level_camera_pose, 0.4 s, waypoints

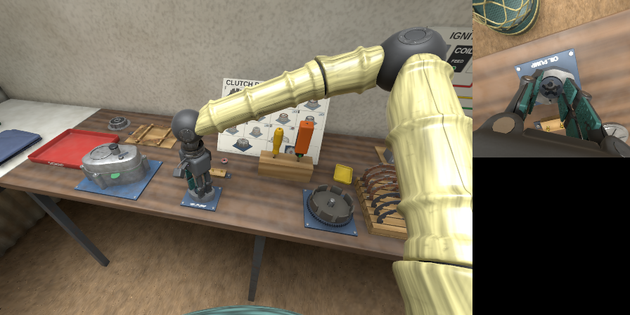R -119 515 451, 0 100 1, -71 0 70, 38. Base. Camera 571, 0 65 76, 100 0 0
R470629363500600501429500570038 B500500500

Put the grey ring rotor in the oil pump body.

R470629363500600501429500570053
